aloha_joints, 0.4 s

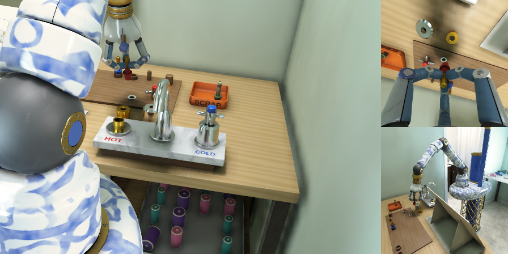R joints 11 36 22 94 -27 40 -52, 614 35 979, 24 -5 -97, 23 97 1, 7, tips 0 -12 132, 10 6 131, -9 6 131. Torso joints 581. Base. Camera -282 -191 1372, 85 4 -52, 11 -99 10
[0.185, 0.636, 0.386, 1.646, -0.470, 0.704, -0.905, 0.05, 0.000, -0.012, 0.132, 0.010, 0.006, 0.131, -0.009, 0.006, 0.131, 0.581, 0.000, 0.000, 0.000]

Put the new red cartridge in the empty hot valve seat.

[0.230, 0.419, 0.372, 1.924, -0.325, 0.737, -0.721, 0.00, 0.000, -0.003, 0.126, 0.000, -0.001, 0.123, 0.001, -0.001, 0.124, 0.581, 0.000, 0.000, 0.000]
